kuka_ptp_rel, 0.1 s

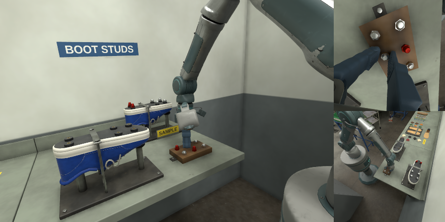R joints 8 37 107 5 40 -54, 541 -60 34, -6 7 -100, -67 74 9, 24. Torso joints 135. Camera 88 420 353, 74 -63 -25, -66 -75 -7

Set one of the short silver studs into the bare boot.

GRIP(11.0)
